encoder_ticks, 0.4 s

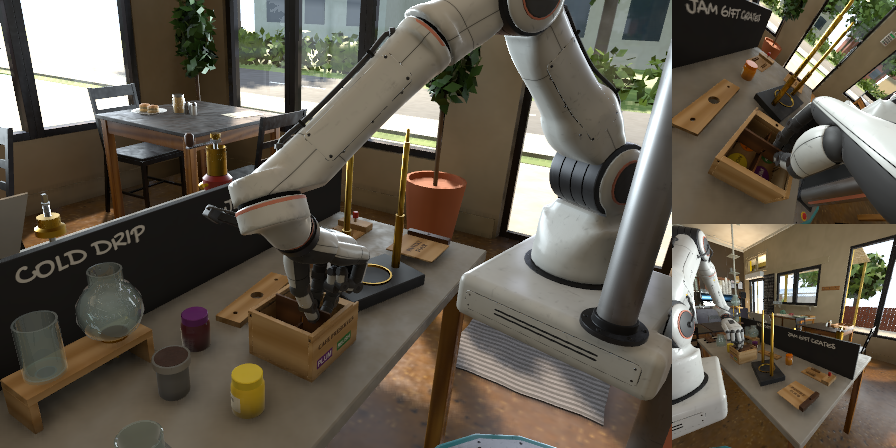R joints -71 36 96 -55 102 124, 316 396 873, 5 -9 -99, 26 -96 10, 0, tips 22 55 176, 34 75 178, 9 75 178, -15 61 80, -31 59 72. Torso joints 514. Base. Camera -212 884 1322, 66 -65 -38, -69 -72 4
1243,2461,3139,1419,3212,3463,0,22,55,176,34,75,178,9,75,178,-15,61,80,-31,59,72,514,0,0,2048

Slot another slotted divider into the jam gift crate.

1245,2466,3146,1429,3191,3476,0,24,77,168,31,66,174,8,63,172,-14,60,79,-30,59,73,514,0,0,2048
